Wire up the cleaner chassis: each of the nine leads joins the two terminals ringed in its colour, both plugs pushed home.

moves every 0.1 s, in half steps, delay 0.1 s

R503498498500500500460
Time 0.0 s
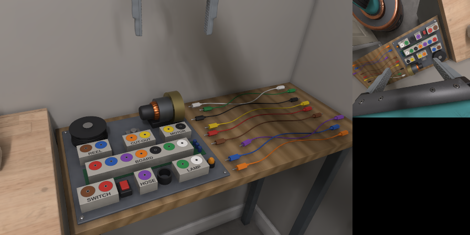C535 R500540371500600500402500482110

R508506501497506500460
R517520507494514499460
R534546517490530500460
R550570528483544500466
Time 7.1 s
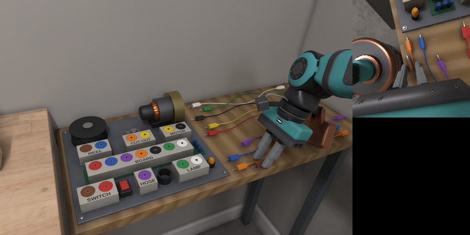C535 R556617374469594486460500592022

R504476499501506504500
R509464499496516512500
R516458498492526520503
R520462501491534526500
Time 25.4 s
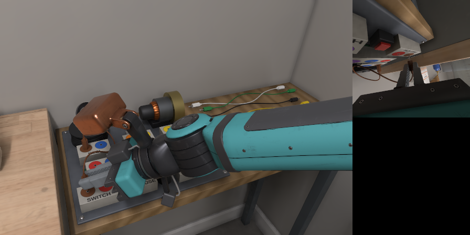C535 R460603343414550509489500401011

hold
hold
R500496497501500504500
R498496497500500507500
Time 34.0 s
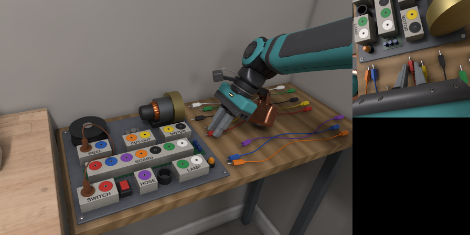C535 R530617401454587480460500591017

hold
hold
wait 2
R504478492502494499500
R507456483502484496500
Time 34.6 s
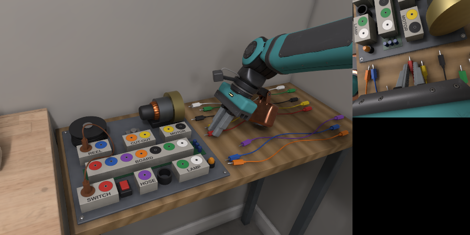C535 R530617401454587480460500591013

R517432461506460491500
R526422440508440487500
R533424425511424485500
R535432421514420485500
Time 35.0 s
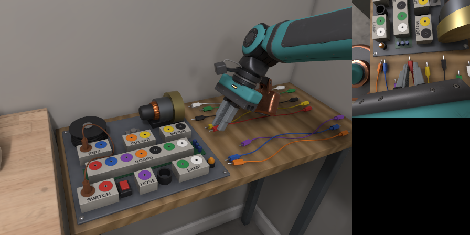C535 R533608396463589474443499582013

R530442422517418486500
R522450423518420487500
R507456427522420489500
R493462429526422491500
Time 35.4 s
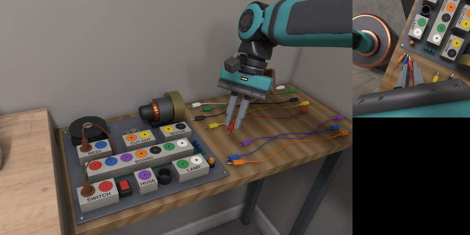C535 R538597382485594471411499545013

R477470433529424496500
R462474436532424500500
R443482440534426503500
R426488444536426506500
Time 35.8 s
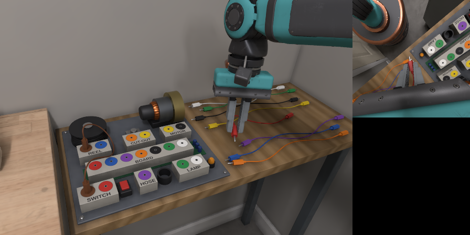C535 R535591371500599484400500499013

R414494448538428512500
R403496453540430518500
R396496461540432525500
R389496468539434531500
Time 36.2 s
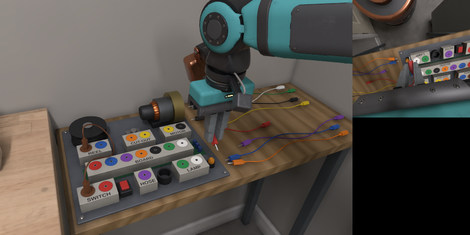C535 R520590362498600506411501455013

R385498479538436537500
R380498490537440542500
R375498500536442551500
R374498509534446554500
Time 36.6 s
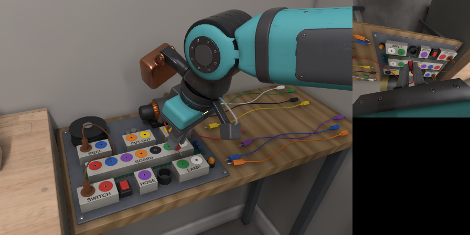C535 R500590357473593524435501424013

R386498515527454552500
R402498518521464547500
R415498519516470543500
R422504514512474541500
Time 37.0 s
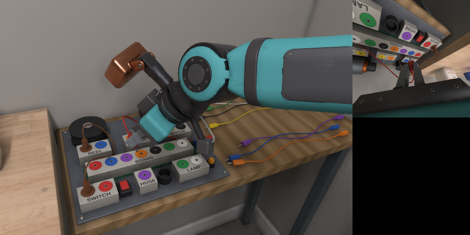C535 R480590359440576526461500408013

R427510511509478537500
R430514508508482536500
R440524506506486530500
R455536502506492523500
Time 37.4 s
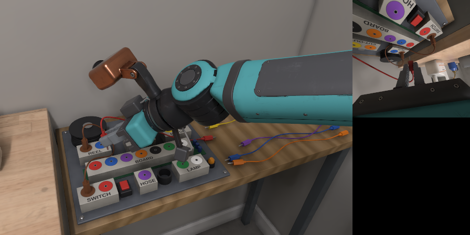C535 R466592361421558520476500403013

R474544499
R490544497502500506500
R498536497
R502524499
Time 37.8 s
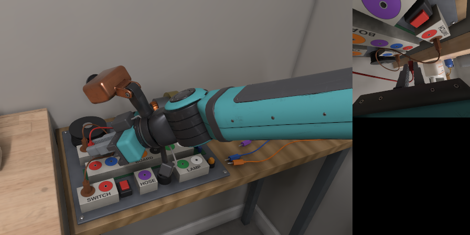C535 R460599361415550518479500402013

R502514499
hold
hold
hold
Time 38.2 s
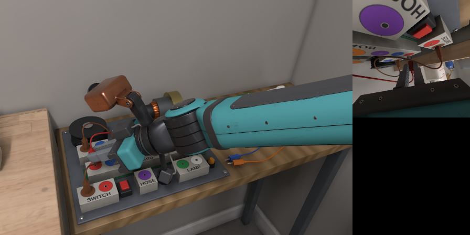C535 R460603361415549519479500402013

hold
hold
hold
R504496499
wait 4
R503498498
R503500498
R503504498
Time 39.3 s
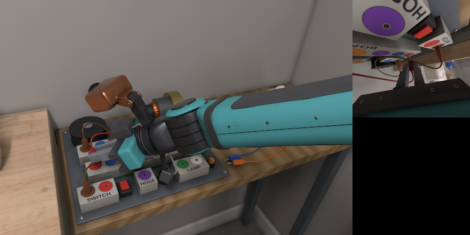C535 R460603361415550518479500402013

R502506499
R502508499
R502508499
R502506499
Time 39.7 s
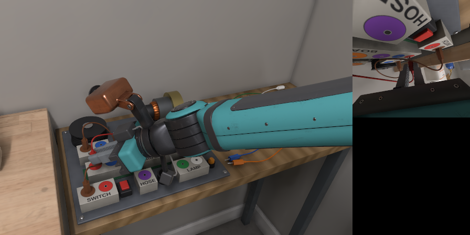C535 R460604361415550519479500402013

hold
hold
R502500499
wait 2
R502508499
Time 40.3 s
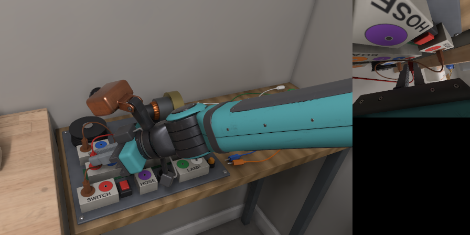C535 R460605361415549518479500402013

R502516499
R502524499
R502526499
hold
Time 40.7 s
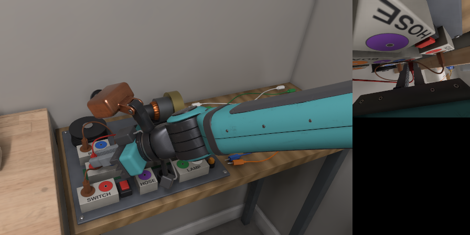C535 R460607361415549519479500402013

hold
R502510499
R502504499
R502498499
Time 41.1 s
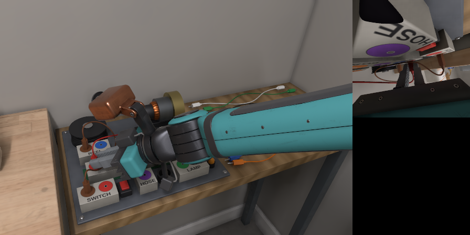C535 R460607361414547519479500402013

R502496499
R502494499
hold
hold
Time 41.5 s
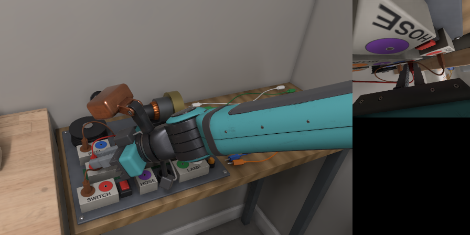C535 R460607361415549518479500402013

hold
R502494499501500502511
hold
hold
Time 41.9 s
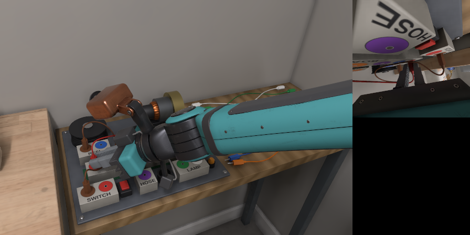C535 R460607361415550518479500402022

hold
R512492496
R527478493
R553460492500492497500
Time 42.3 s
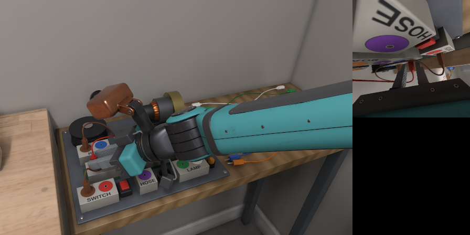C535 R460607361415549518479500402024

R580446492499478491500
R601450507498466480500
R610468530497462465500
R611484553500462451500
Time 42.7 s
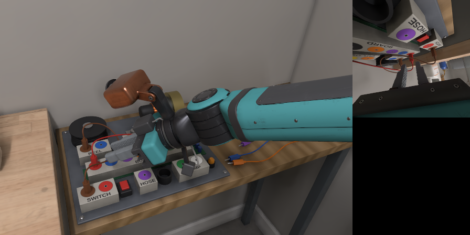C535 R472599360416553509489500401024

R614496571502462440500
R618500580505462435500
R622502585509464430500
R620504586515466428500
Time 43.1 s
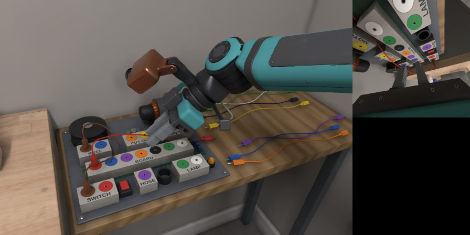C535 R492597371436577493513501401024

R611504580518468426500
R600508571523474425500
R583514559524480424500
R568518547527486424500
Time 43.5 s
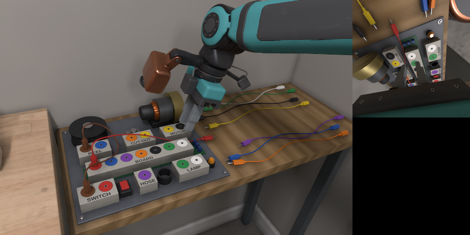C535 R512599385476597492532501405024

R551526537526490433500
R537532528522492445500
R522532517516496464500
R513528508511498480500
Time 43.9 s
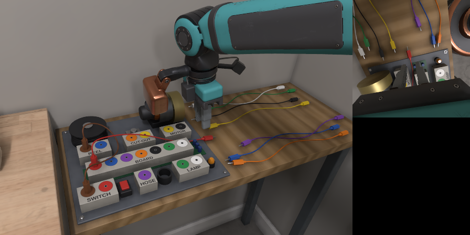C535 R522604393520598508539500408024

R507516503
hold
hold
hold
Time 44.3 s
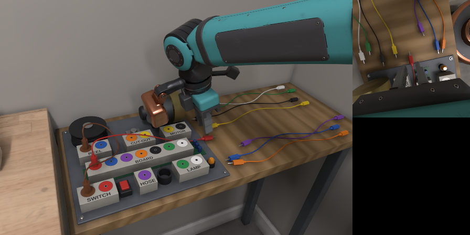C535 R523607394525596511539501408024

hold
R504512499499498496500
R510526503501496492500
R512542504
R512548504
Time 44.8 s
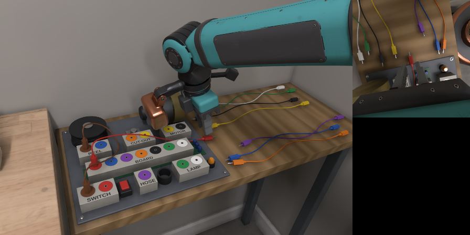C535 R524609394527596512540500409024

R511540502
R508528501
hold
hold
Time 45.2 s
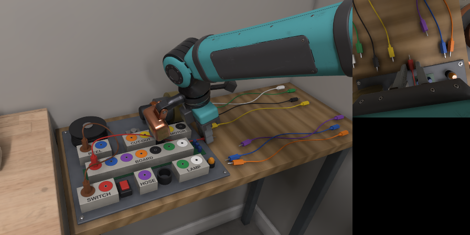C535 R525616395528595512541500409023

R504506499500500500477
hold
hold
hold
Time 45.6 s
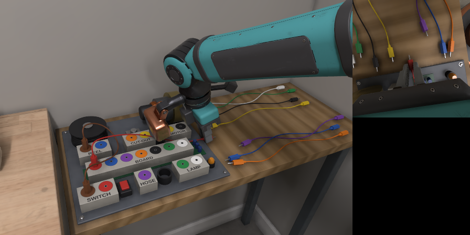C535 R525616394528595513541500409013

hold
hold
R504506499500500500511
hold
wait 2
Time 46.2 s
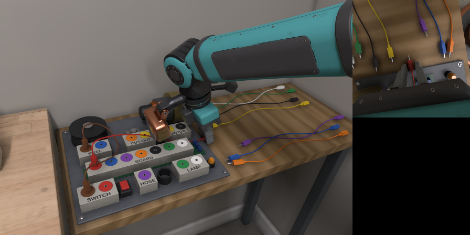C535 R526616394528595512541500409023

R501500502
R500486500
R494468499
R490448493
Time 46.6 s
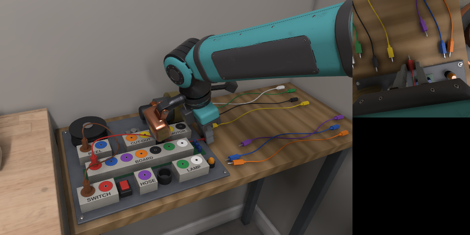C535 R525616395528595512541499409024

R486446490
R487458492
R491476494
hold
